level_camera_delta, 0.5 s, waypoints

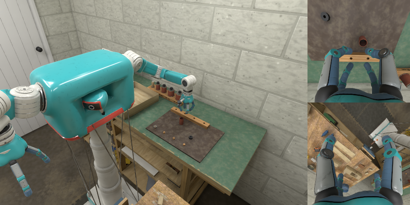R -369 446 302, -5 100 -7, 68 9 73, 126, tips 0 -73 123, 72 0 123, 0 72 123, -72 0 123. L 207 767 1004, 0 100 1, -100 0 -6, 44, tips 0 29 123, 29 0 123, 0 -29 123, -28 0 124. Base. Camera 901, -1 58 82, 100 1 0

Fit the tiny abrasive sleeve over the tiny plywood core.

R500500500500500500500 L516534466499500500501t500501500i500500500m500499500r500500500 B500500500
